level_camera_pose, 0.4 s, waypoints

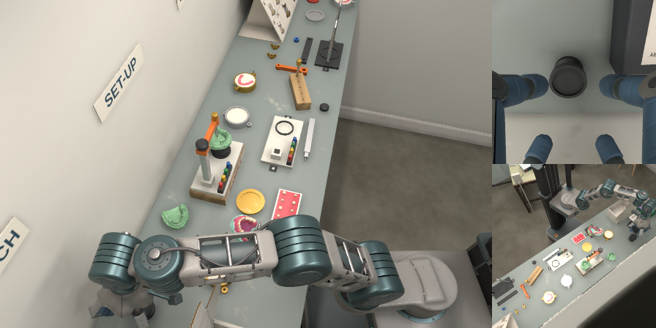R -246 809 216, -16 99 4, -86 -12 -49, 74, tips 0 -47 158, 46 0 158, 0 46 157, -46 0 157. Base. Camera 947, 0 82 58, 100 0 0
R439702304484599504414488451074t500500500i500500500m500500500r500500500 B500500500

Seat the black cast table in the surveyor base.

R438707302487599504414490450075i501500500m500501500
